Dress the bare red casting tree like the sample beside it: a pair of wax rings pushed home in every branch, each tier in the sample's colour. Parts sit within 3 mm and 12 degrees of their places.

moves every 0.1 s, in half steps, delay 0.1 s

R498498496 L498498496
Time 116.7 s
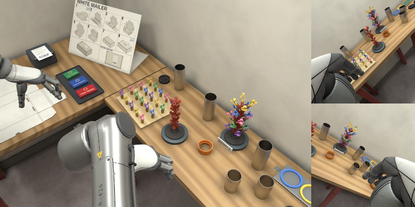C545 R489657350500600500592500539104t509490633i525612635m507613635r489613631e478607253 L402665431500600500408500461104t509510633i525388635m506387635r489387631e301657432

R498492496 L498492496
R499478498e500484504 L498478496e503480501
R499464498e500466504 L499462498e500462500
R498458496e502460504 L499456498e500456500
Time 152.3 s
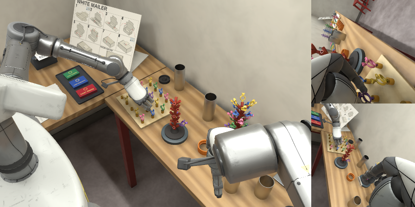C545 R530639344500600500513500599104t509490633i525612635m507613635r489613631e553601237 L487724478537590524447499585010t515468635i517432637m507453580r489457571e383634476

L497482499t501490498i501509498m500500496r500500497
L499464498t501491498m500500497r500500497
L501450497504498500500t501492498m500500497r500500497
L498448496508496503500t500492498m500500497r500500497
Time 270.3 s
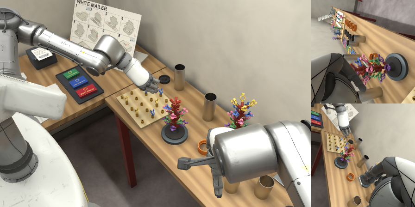C545 R530639344500600500513500599104t509490633i525612635m507613635r489613631e553601237 L496684465548576544445487583014t515470635i516428635m507453580r490457571e375619473

L495510524491500508500
L494510522489500509500
L494512522489500509500
L495516519486502508500
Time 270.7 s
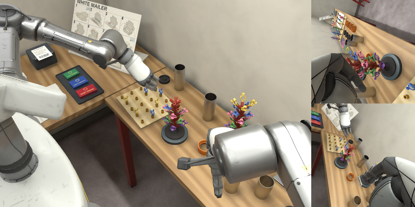C545 R530639344500600500513500599104t509490633i525612635m507613635r489613631e553601237 L495687471543582537446490584014t515470635i516428635m507453580r490457571e377616473

L494528516481504506500
L494540507477506503500
L494564492477506501500
L494584476478506499500
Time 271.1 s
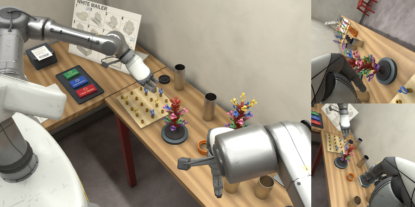C545 R530639344500600500513500599104t509490633i525612635m507613635r489613631e553601237 L494695473541588523450501586014t515470635i516428635m507453580r490457571e380619474

L494584476486504497500e518548507
L497572484
L498554490498500501500
L498536495
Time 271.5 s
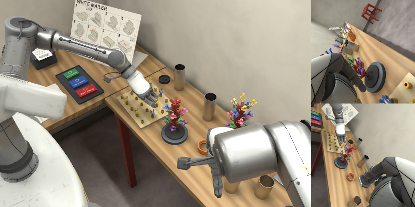C545 R530639344500600500513500599104t509490633i525612635m507613635r489613631e553601237 L493712468542590514452509587014t515470635i516428635m507453580r490457571e384629476

L499516498
hold
hold
hold
L499520498
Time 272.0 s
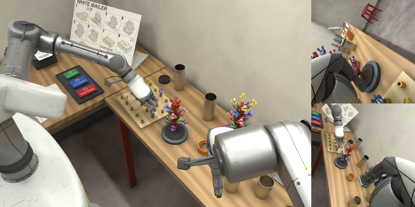C545 R530639344500600500513500599104t509490633i525612635m507613635r489613631e553601237 L493716468542590514452509587014t515470635i516428635m507453580r490457571e385632476

L499542498501500497500
L499544498
L499532498
L497516499
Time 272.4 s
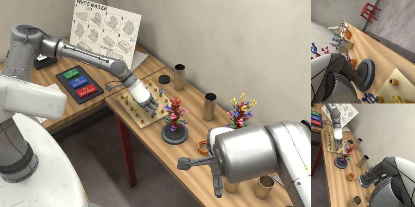C545 R530639344500600500513500599104t509490633i525612635m507613635r489613631e553601237 L493722468543589514452510587014t515470635i516428635m507453580r490457571e386637476

Le507500501
hold
hold
Lt500497500i500501500
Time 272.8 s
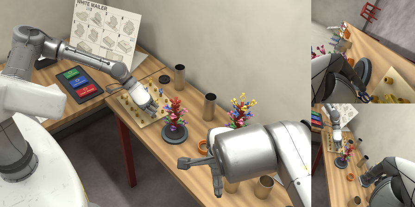C545 R530639344500600500513500599104t509490633i525612635m507613635r489613631e553601237 L493725468543589514452509587014t515470635i516428635m507453580r490457571e387637476

L499498498t501494500i500504500
Lt501494500
Lt501494500i501505500
Lt500499500i500501500
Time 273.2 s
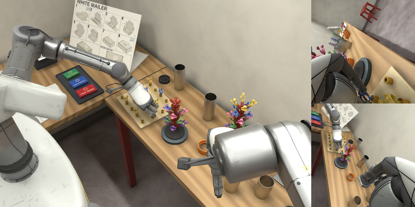C545 R530639344500600500513500599104t509490633i525612635m507613635r489613631e553601237 L493725468543589514452509587008t516466635i516431636m507453580r490457571e387637476

Lt501495498i501505498m500500499r500500499
L499496498t501492497i501507498m500500496r500500497
L499484498t501492497
L499468498499500503500t501492498m500500496r500500497
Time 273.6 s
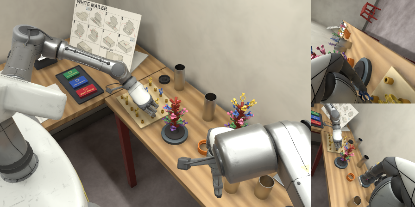C545 R530639344500600500513500599104t509490633i525612635m507613635r489613631e553601237 L493724468543589514452509587006t516464634i517432635m507453578r490456569e387637476

L501454497496494506500t501493498i501507498m500500497r500500497
L505446498492490512500t501493498m500500497r500500497
L511440495487484521500t501493498m500500497r500500497
L518438496483478527500e537454505
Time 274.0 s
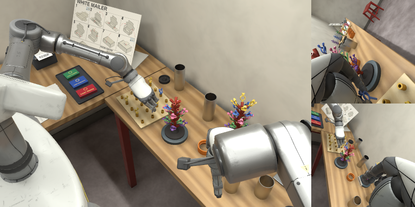C545 R530639344500600500513500599104t509490633i525612635m507613635r489613631e553601237 L494715468536593512447510584006t516464634i517432635m507453574r490456565e386632477

L524434494482472528500t501493498m500500497r500499498
L526428491479470527500
L529424487478468525500
L533420486479466522500t501493498m500499499r499499499
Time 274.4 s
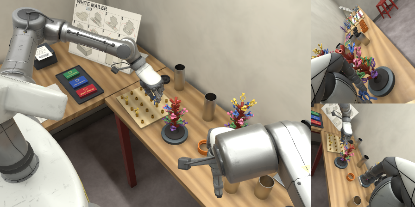C545 R531639344500600500513500599104t509490633i525612635m507613635r489613631e553601237 L498701466515599503429508570006t516464634i517432635m507453571r490455563e393622477

L535420485481466517500
L534422483484466514500e527462497
L532426479487466510500e522456495
L533430477492466506500
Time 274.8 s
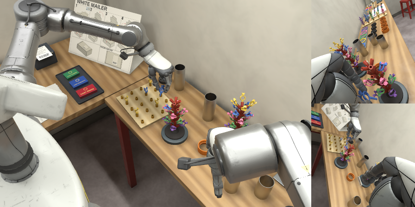C545 R530639344500600500513500599104t509490633i525612635m507613635r489613631e553601237 L505684463503600492413506548006t516464634i517432635m507452570r489455562e398614477

L529440476496468502500
L527446477502470499500
L525454478505474498500
L523460477507476497500
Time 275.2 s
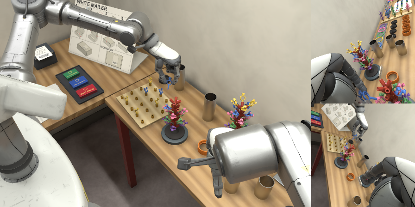C545 R530639344500600500513500599104t509490633i525612635m507613635r489613631e553601237 L512671458503600492404505527006t516464634i517432635m507452570r489455562e400605475

L519466479510478498500
L518468477512478497500
L519472474516478497500
L520476471519478498500e535486496
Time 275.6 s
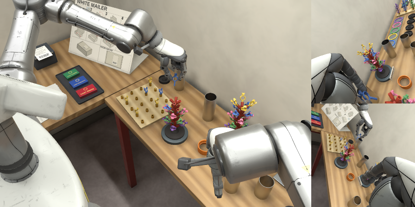C545 R530639344500600500513500599104t509490633i525612635m507613635r489613631e553601237 L517664454505600500401505511006t516464634i517432635m507452570r489455562e403601474

L520478467526476500500
L523482462532474499500
L523488462537474499500
L520498461540474502500
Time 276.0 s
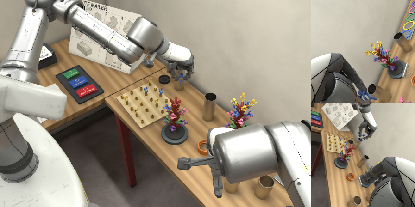C545 R530639344500600500513500599104t509490633i525612635m507613635r489613631e553601237 L522660448504598522400505494006t516464634i517432635m507452570r489455562e412598473

L516508462544476505500
L514518463544478507500
L510526463548480510500
L505536463549480511500e637500438
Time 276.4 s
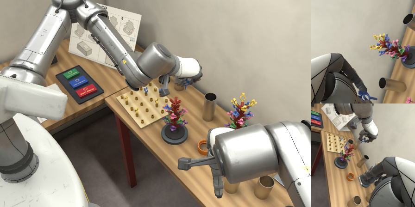C545 R531639344500600500513500599104t509490633i525612635m507613635r489613631e553601237 L525662441494586551403507478006t516464634i517432635m507452570r489455562e435597468

L504548463549480513500e638510426
L500560465549480518500e638514411
L494570472547482519500e630510397
L489574481545486518500e615512393
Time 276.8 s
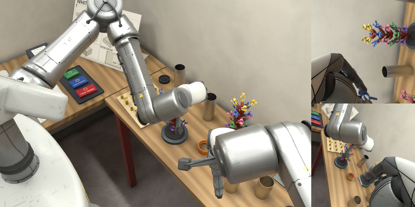C545 R531639343500600500513500599104t509490633i525612635m507613635r489613631e553601237 L526672435478562576406507467006t516464634i517432635m507452570r489455562e463598453

L485566491534490513500e585516410
L484554503521492508500e555516437
L483540512509496505500e528506464
L485526515e511502484
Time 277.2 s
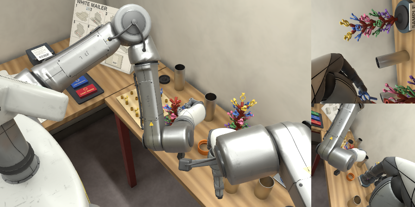C545 R531639343500600500513500599104t509490633i525612635m507613635r489613631e553601237 L523685434468541585408508462006t516464634i517432635m507452570r489455562e482601435

L490512511500500500500e503500497
hold
hold
L497498499
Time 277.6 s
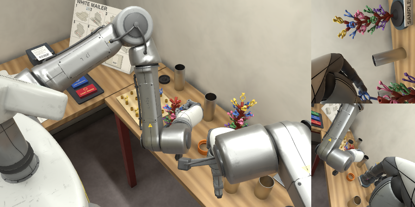C545 R531639343500600500513500599104t509490633i525612635m507613635r489613631e553601237 L522687436468541586408508462006t516464634i517432635m507452570r489455562e483601432

L496498500500498500500
L496500502501496497500e505500491
L497502503500492496500e509498485
L495504504e508494483
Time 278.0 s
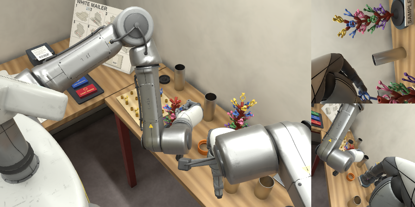C545 R531639344500600500513500599104t509490633i525612635m507613635r489613631e553601237 L522688436467541585409509460006t516464634i517432635m507452570r489455562e484601432

L493504505e507496486
L493506505e505500491
L493506505
L495504504
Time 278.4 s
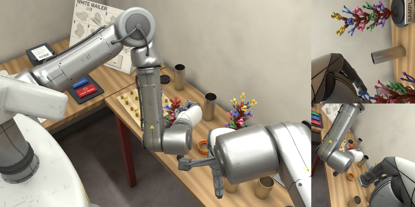C545 R531639343500600500513500599104t509490633i525612635m507613635r489613631e553601237 L521689437465541584410509458006t516464634i517432635m507452570r489455562e485599429

hold
hold
hold
L495504502503500501500
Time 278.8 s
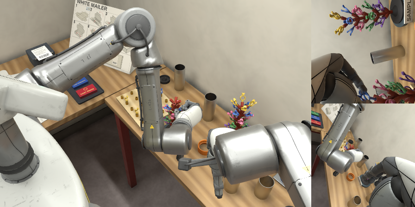C545 R531639343500600500513500599104t509490633i525612635m507613635r489613631e553601237 L521689437465541584410509458006t516464634i517432635m507452570r489455562e485600429

L493508505505500502500
L494510507507500501500
L495508504505500502500
L495504502503500503500
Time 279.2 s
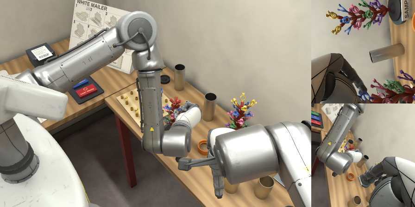C545 R531639343500600500513500599104t509490633i525612635m507613635r489613631e553601237 L521691438465538586410510458006t516464634i517432635m507452570r489455562e486602429

hold
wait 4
L496500502
hold
hold
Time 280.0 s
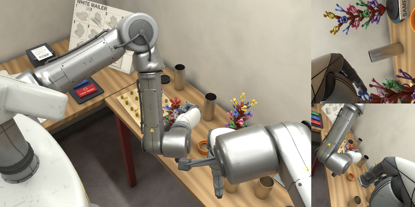C545 R531639343500600500513500599104t509490633i525612635m507613635r489613631e553601237 L520692438464536586409509458006t516464634i517432635m507452570r489455562e486602428

Lt501495499i500505499
Lt500498500i500502500
Lt500501500i501500500
Li501500500
Lt500501500i500499500
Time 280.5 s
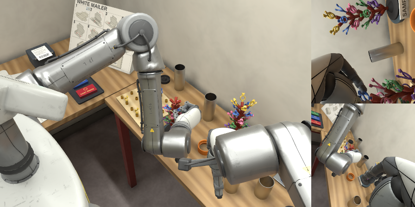C545 R531639343500600500513500599104t509490633i525612635m507613635r489613631e553601237 L520692438464536586409509458008t516465634i517431636m507452570r489455562e486602428

Lt500501500
Lt500502500i500498500
hold
Lt500502500i500499500m500500502r500501502
Lt500502500m500501506r500501505
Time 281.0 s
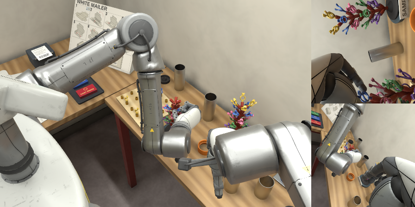C545 R531639343500600500513500599104t509490633i525612635m507613635r489613631e553601237 L520692438464536586409509458011t516467634i517429636m507452570r489455562e486603428

L497496499m500500506r500501506
L502486490t500501500i499500500m500500502r501501506
L507474482t500501500m499500502
L512464477m499500502r500500502
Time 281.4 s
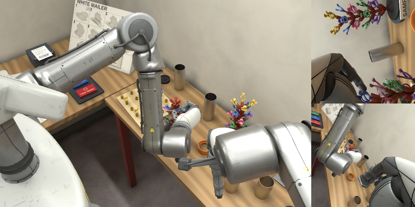C545 R531639344500600500513500599104t509490633i525612635m507613635r489613631e553601237 L521691438464536586409509459013t515469634i517429636m507452575r489456569e486602428

L514458483499496498500r500500501e502460471
L516458511495488498500m500500502e495450474
L516462541492482497500m500500502e482462504
L514470577489472494500m500500502e470482537
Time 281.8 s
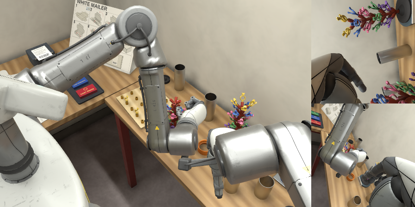C545 R531639343500600500513500599104t509490633i525612635m507613635r489613631e553601237 L524683435461538584411509455013t515470634i516428636m507453577r489457571e486594423

L510480603485462491500m500500502e467498554
L504490614482456488500e467514560
L499496612484454488500e467530565
L495504607485454485500e473540558
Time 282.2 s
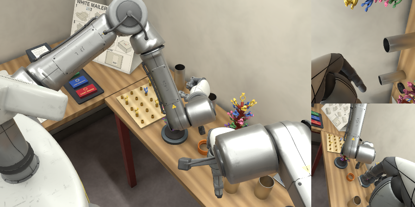C545 R531639344500600500513500599104t509490633i525612635m507613635r489613631e553601237 L526679455443549566427507432013t515470634i516428636m507453580r489457571e479592433

L489510605486452482500e479540546
L484518599486452482500
L480524594488452481500
L475530587490450478500
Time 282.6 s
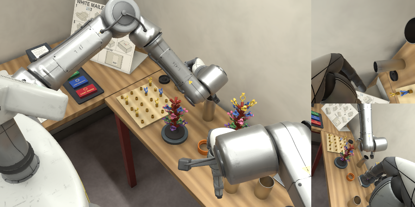C545 R531639343500600500513500599104t509490633i525612635m507613635r489613631e553601237 L524682476431562536457504410013t515470634i516428636m507453580r489457571e474600444

L470534581492448477500
L466540572494448476500
L462546563498448475500e493552518
L458552553500448476500
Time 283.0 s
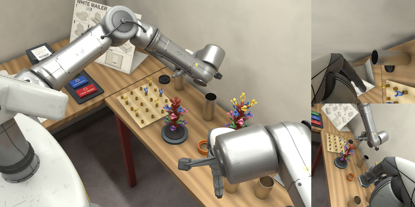C545 R531639344500600500513500599104t509490633i525612635m507613635r489613631e553601237 L519690492434575504495502400013t515470634i516428636m507453580r489457571e471612451

L455556546502448475500
L454560533503452477500
L453558523505456481500
L460552509506464484500
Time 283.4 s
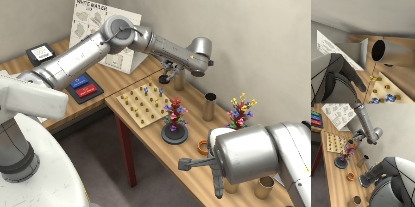C545 R531639344500600500513500599104t509490633i525612635m507613635r489613631e553601237 L511703501451585482534499406013t515470634i516428636m507453580r489457571e467621456

L468544501505472487500
L480536498501484493500
L491528500
L497516499
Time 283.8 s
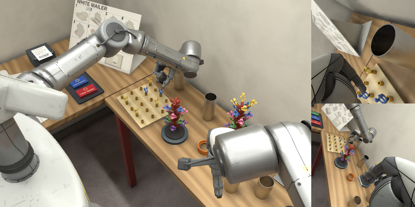C545 R530639344500600500513500599104t509490633i525612635m507613635r489613631e553601237 L505713502464590475553498415013t515470634i516428636m507453580r489457571e462627460

hold
L497496499502500499500
hold
hold
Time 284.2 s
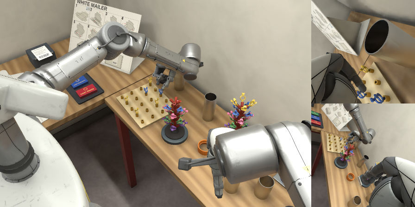C545 R531639344500600500513500599104t509490633i525612635m507613635r489613631e553601237 L505716502464590475553498415013t515470634i516428636m507453580r489457571e463628460

L497522499e515522489
L497544499e518540486
L497544499e516542486
L497532499
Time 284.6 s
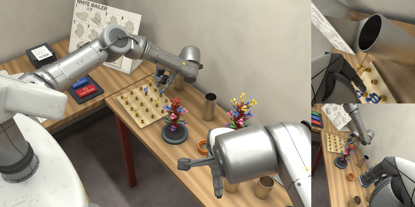C545 R531639343500600500513500599104t509490633i525612635m507613635r489613631e553601237 L505720502464590475553498415013t515470634i516428636m507453580r489457571e464631458

L497516499
hold
hold
hold
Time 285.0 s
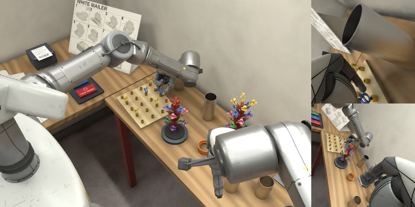C545 R531639344500600500513500599104t509490633i525612635m507613635r489613631e553601237 L505725502464590475553498415013t515470634i516428636m507453580r489457571e465635458

Lt500499500i500503500
Lt501496500i501506500
hold
Lt500496500i500506500
